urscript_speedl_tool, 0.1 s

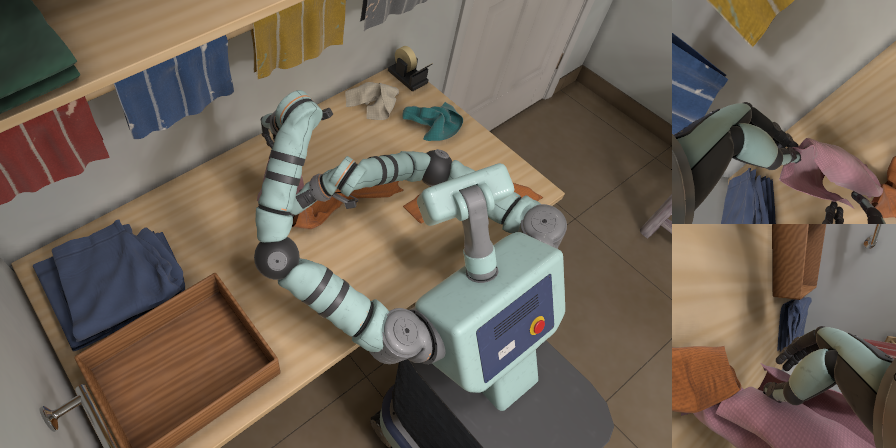R -109 1134 823, -50 71 50, -71 0 -71, 28, tips 12 19 104, 18 60 105, 3 60 105. L -122 968 877, -1 100 1, 70 2 -71, 0, tips 13 -30 105, 18 -41 105, 3 -39 106. Base. Camera 2052, 1 83 56, 100 -2 0

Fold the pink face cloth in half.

speedl(in_tool([-0.009, -0.004, 0.038, 0.00, 0.00, 0.00]), a=5) # right
rq_move(166) # right
set_thumb([0.000, 0.000, 0.000]) # right
set_index([0.000, 0.000, 0.000]) # right
set_middle([0.000, 0.000, 0.000]) # right
speedl(in_tool([0.000, 0.000, 0.000, 0.00, 0.00, 0.00]), a=5) # left
rq_move(255) # left
set_thumb([0.000, 0.000, 0.000]) # left
set_index([0.000, 0.000, 0.000]) # left
set_middle([0.000, 0.000, 0.000]) # left
set_base([0.000, 0.000, 0.00])
